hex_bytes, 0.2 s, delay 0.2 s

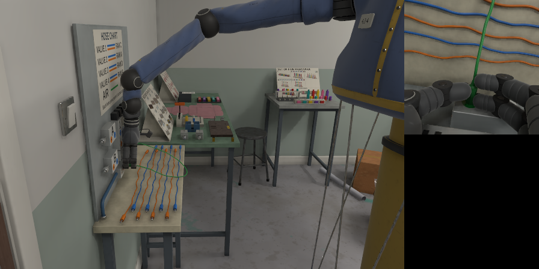R -295 543 1194, -8 100 -1, 15 0 -99, 3, tips 0 -12 159, 15 13 160, -15 13 161. Base. Camera 606, 0 32 95, 100 -1 0

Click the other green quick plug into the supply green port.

83B807806800800800FFF8007E381580081780F800815814800800800
